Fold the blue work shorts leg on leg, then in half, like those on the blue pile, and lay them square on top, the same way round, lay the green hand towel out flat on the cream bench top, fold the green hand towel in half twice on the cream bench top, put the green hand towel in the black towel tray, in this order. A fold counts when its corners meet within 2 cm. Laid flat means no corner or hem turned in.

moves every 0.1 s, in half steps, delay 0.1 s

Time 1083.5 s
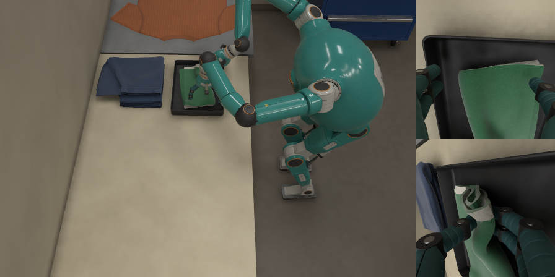C554 R496901637428570501570572499006t500483646i512506647m488506648e548818697 L497895588494600500400494502115t500567646i512435647m488435647e538849525

L498484499
hold
L500498500
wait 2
L497500503t500496500i500503500m500503500
L493498506502500501500t500488500i500511500m500511500
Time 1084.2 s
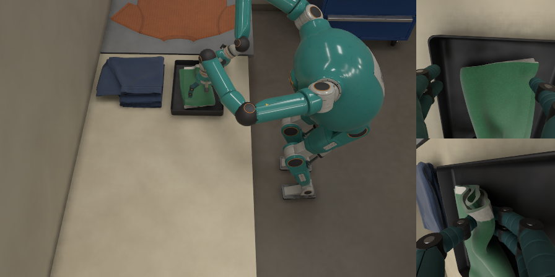C554 R496901637428570501570572499006t500483646i512506647m488506648e548818697 L497892588495600500400495502115t500567646i512435647m488435647e538848526

L490496508504500502500
L486494511504500502500t500491499i500511499m500510499
L483494514504500502500t500495500i500511500m500510500
L482494516505500502500t500496500i500511500m500511500
L482494516505500502500t500495500i500512500m500512500
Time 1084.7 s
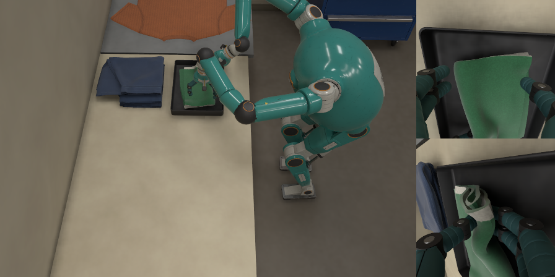C554 R496901637428570501570572499006t500483646i512506647m488506648e548818697 L494891591494600503400493502089t500554646i512448646m488448647e537848528

L481496518505500502500t500493500i500512500m500511500
L480496520506500501500t500492500i500512500m500512500
L482498520506500501500t500491500i500512500m500512500
L482498520507500503500t500492500i500512500m500512500
L484500521507500503500t500492500i500512500m500512500
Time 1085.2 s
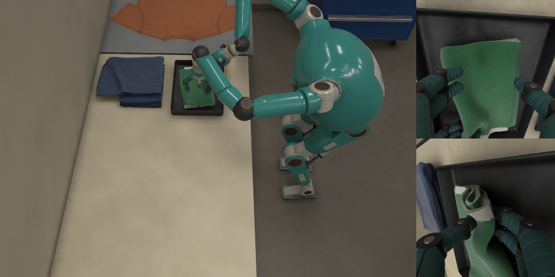C554 R496901637428570501570572499006t500483646i512506647m488506648e548818697 L488890596492599508400492501063t500545646i512465647m488465647e536848533

L485500519507500503500t500489500i500512500m500513500
L486500520507500503500t500488500i500512500m500513500
L486502522507500503500t500488500i500507500m500507500
L485502524507500503500t500487500i500506500m500506500
L486500522507500503500t500487500i500504500m500504500
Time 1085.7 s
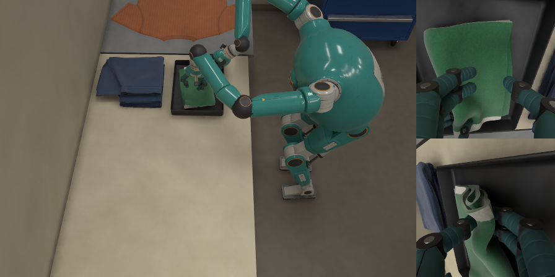C554 R496901637428570501570572499006t500483646i512506647m488506648e548818697 L484890602489598515401489501031t500530646i512481647m488482647e535849536

L487500523508500501500t500498499i500502499m500503499
L487500523508500501500t500496498i500505498m500505498
L487500523507500503500t500498500i500501500m500501500e498496510
L487500525507500503500t500494499i500502499m500503499
L489500524507498503500t500492498i500504499m500504499
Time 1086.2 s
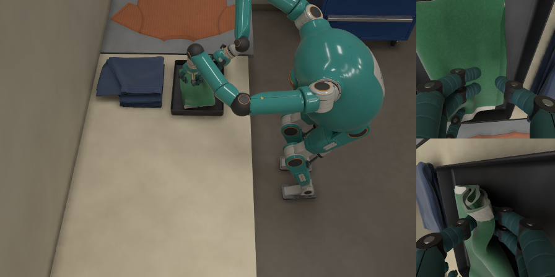C554 R496901637428570501570572499006t500483646i512506647m488506648e548818697 L480890608488597521401487500017t500521645i512486646m488487646e534850540

L491498525509500504500t500498500i500499500m500499500
L489500524509500504500i500500501m500499500
L489502524508500501500t500498500i500501500m500501500
L490502526508500501500t500501501i500499501m500499501
L491504525507500503500t500500501m500498501
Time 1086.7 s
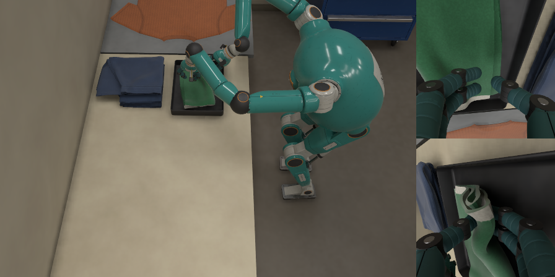C554 R496901637428570501570572499006t500483646i512506647m488506648e549818697 L477890616485594529401485498011t500515645i512487646m488487646e534851543

L491506525505500502500i500498501
L493506525505500502500
L493506525507500503500
L494508524507500503500
L494508524508500501500
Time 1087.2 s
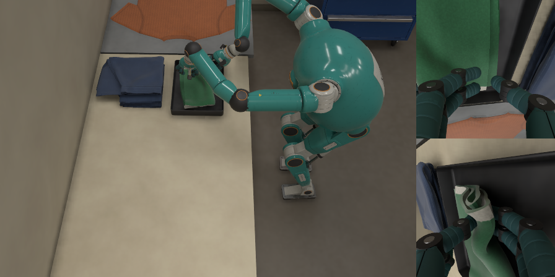C554 R496901637428570501570572499006t500483646i512506647m488506648e549818697 L475891623483592535402482498013t500516646i512486647m488486647e533853547

L494508524508500501500
L497510525507500503500
L497510525507500503500
L498512523505500502500
L498514523505500502500
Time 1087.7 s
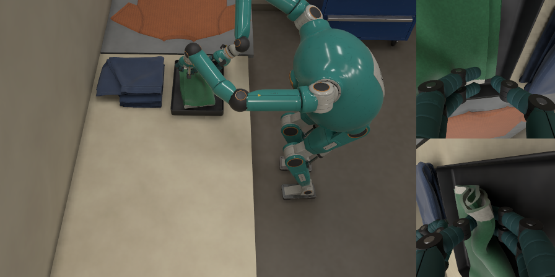C554 R496901637428570501570572499006t500483646i512506647m488506648e549818697 L473893629481589541402481497013t500516646i512486647m488486647e533856550

L500514524
L500512520504500502500
L500512515504500502500
L501510512504500502500
L500506509
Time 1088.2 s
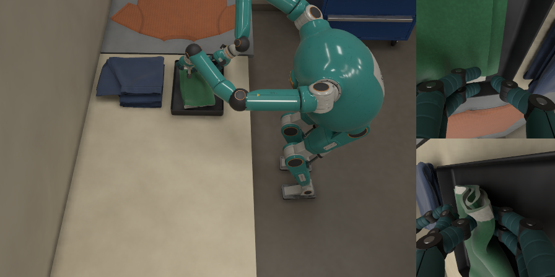C554 R496901637428570501570572499006t500483646i512506647m488506648e549818697 L473897635479587545402479496013t500516646i512486647m488486647e533859553

L500504504
hold
hold
hold
L500504500
L500508500
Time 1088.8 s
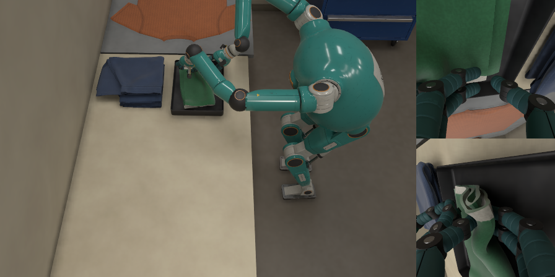C554 R496901637428570501570572499006t500483646i512506647m488506648e549818697 L473898637479587545402479495013t500516646i512486647m488486647e533860554

L500510500
L500510500
L500508500
L498504499
hold
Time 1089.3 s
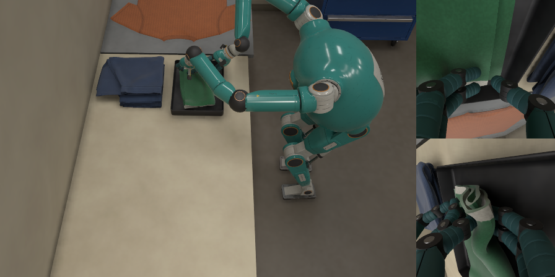C554 R496901637428570501570572499006t500483646i512506647m488506648e549818697 L473900637479587545402479495013t500516646i512486647m488486647e533861554

L496500500
L496500500
L496500500
L494500499
L493500501
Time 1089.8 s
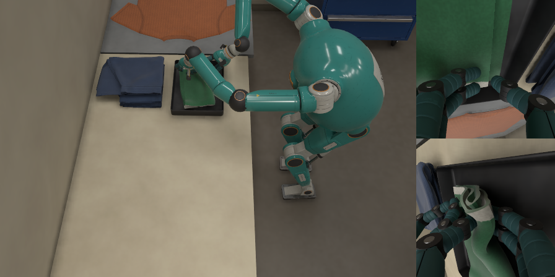C554 R496901637428570501570572499006t500483646i512506647m488506648e549818697 L472901636479587545402479495013t500516646i512486647m488486647e533861554

hold
hold
hold
L498500499
L496500500
L496500500
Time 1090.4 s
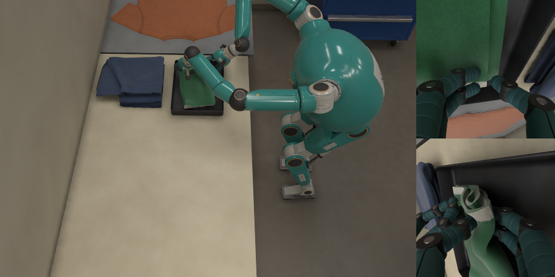C554 R496901637428570501570572499006t500483646i512506647m488506648e549818697 L471901636479587545402479495013t500516646i512486647m488486647e533861555

L496500500
L496500500
L496500500
hold
L498500499
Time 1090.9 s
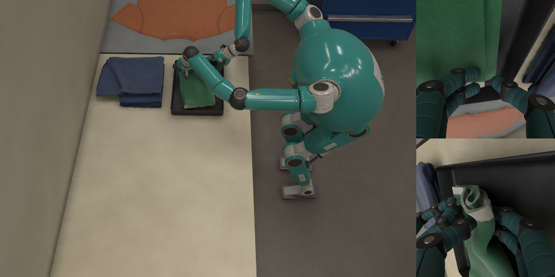C554 R496901637428570501570572499006t500483646i512506647m488506648e549818697 L470901637479587545402479495013t500516646i512486647m488486647e533861557

hold
hold
R499500502500500496500
R497500501499500488500 L500502500
R497500501499500487500
R498500499500500485500 L500504500
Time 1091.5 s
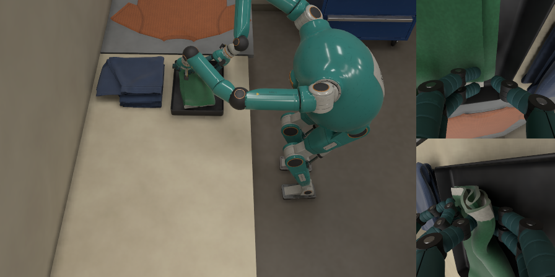C554 R496901638431573501573569499006t500483646i512506647m488507648e549818698 L470901636479587545402479495013t500516646i512486647m488486647e533861557

R498498499500500485500 L498502499
R498498499499500487500e503488497
R498498499499500487500 L497500501
R497500501499502487500
R499502502499500487500 L497502501
